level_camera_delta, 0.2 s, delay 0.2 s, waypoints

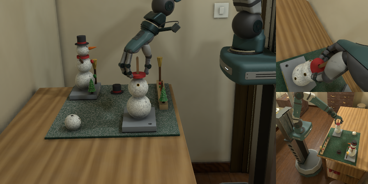R -12 327 1095, 1 100 0, -87 1 -49, 45, tips 15 14 124, 21 74 125, 3 75 125. Base. Camera 517, -1 34 94, 100 3 0

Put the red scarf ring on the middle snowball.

R500509500500500501485t499503500i500497500m500498500
